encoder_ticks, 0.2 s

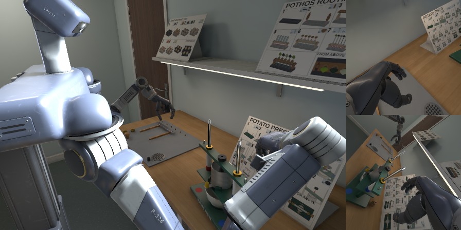R joints 56 60 -40 82 92 -95 -68, 522 -277 310, 33 19 -92, 18 95 26, 64, tips 15 6 125, 24 86 126, 6 86 126, -10 40 66, -21 39 60. L joints 72 51 -42 82 70 -92 -15, 479 418 220, -5 -34 -94, -99 14 0, 46, tips 15 -16 124, 23 -78 125, 6 -78 126, -10 -40 66, -21 -39 59. Torso joints 710. Base. Camera 83 -641 675, 36 86 -37, 91 -40 -6
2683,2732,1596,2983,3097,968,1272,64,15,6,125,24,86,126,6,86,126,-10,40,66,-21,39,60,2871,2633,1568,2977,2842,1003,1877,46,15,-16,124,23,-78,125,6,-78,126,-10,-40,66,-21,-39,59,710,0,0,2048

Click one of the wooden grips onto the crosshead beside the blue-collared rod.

2623,2731,1553,2903,3063,981,1201,51,15,15,125,24,83,126,6,81,126,-10,40,66,-21,39,60,2871,2634,1568,2976,2843,1003,1878,46,15,-16,124,23,-78,125,6,-78,126,-10,-40,66,-21,-40,59,709,0,0,2048
